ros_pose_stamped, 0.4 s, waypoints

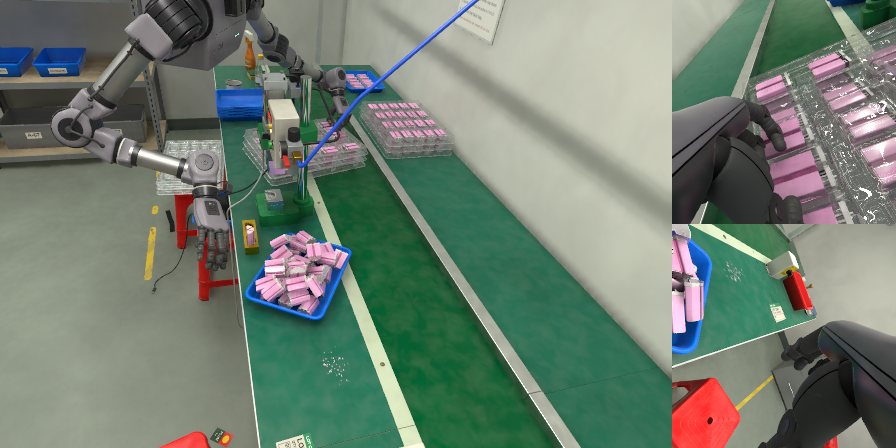R 189 -479 172, -19 -40 -89, 77 -62 12, 96, tips 15 -12 123, 26 105 124, 5 106 125, -16 106 122, -40 102 103. L 327 522 84, -20 -17 -97, -72 69 3, 29, tips 16 -16 108, 24 -76 110, 5 -43 74, -11 -40 66, -27 -38 59. Base. Camera 594 -1210 912, -10 78 -61, 98 18 8
right_pose: {position: {x: 0.1895, y: -0.4795, z: 0.1717}, orientation: {x: 0.884, y: 0.408, z: -0.175, w: 0.148}}
right_gripper: {position: 0.0960}
right_thumb: {thumb_x: 0.0150, thumb_y: -0.0121, thumb_z: 0.1231}
right_index: {index_x: 0.0259, index_y: 0.1054, index_z: 0.1244}
right_middle: {middle_x: 0.0050, middle_y: 0.1063, middle_z: 0.1253}
right_ring: {ring_x: -0.0161, ring_y: 0.1062, ring_z: 0.1217}
right_little: {little_x: -0.0397, little_y: 0.1020, little_z: 0.1032}
left_pose: {position: {x: 0.3267, y: 0.5219, z: 0.0836}, orientation: {x: 0.392, y: -0.911, z: 0.037, w: 0.127}}
left_gripper: {position: 0.0290}
left_thumb: {thumb_x: 0.0157, thumb_y: -0.0159, thumb_z: 0.1081}
left_index: {index_x: 0.0236, index_y: -0.0763, index_z: 0.1100}
left_middle: {middle_x: 0.0050, middle_y: -0.0434, middle_z: 0.0738}
left_ring: {ring_x: -0.0113, ring_y: -0.0402, ring_z: 0.0660}
left_little: {little_x: -0.0271, little_y: -0.0379, little_z: 0.0590}
base: {forward: 0.0000, left: 0.0000, turn_left: 0.000}

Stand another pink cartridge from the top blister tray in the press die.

right_pose: {position: {x: 0.1897, y: -0.4792, z: 0.1708}, orientation: {x: 0.884, y: 0.407, z: -0.173, w: 0.147}}
right_thumb: {thumb_x: 0.0150, thumb_y: -0.0120, thumb_z: 0.1231}
left_pose: {position: {x: 0.3275, y: 0.5220, z: 0.0799}, orientation: {x: 0.391, y: -0.911, z: 0.034, w: 0.125}}
left_gripper: {position: 0.0284}
left_thumb: {thumb_x: 0.0148, thumb_y: -0.0155, thumb_z: 0.1090}
left_index: {index_x: 0.0231, index_y: -0.0764, index_z: 0.1100}
left_middle: {middle_x: 0.0050, middle_y: -0.0433, middle_z: 0.0735}
left_ring: {ring_x: -0.0115, ring_y: -0.0404, ring_z: 0.0657}
left_little: {little_x: -0.0274, little_y: -0.0378, little_z: 0.0586}
base: {forward: -0.0002, left: -0.0003, turn_left: 0.000}
